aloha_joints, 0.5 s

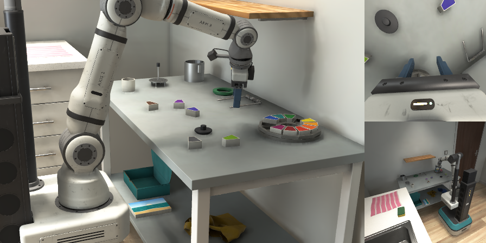R joints 4 12 97 18 67 17, 568 34 95, 11 28 -95, 44 84 30, 59. Torso joints 239. Base. Camera -192 -1280 498, 38 87 -31, 92 -40 1
[0.062, 0.212, 1.690, 0.322, 1.161, 0.297, 0.54, 0.239, 0.000, 0.000, 0.000]

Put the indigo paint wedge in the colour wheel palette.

[-0.251, -0.027, 1.935, 0.083, 0.835, 0.181, 0.54, 0.239, 0.000, 0.000, 0.000]
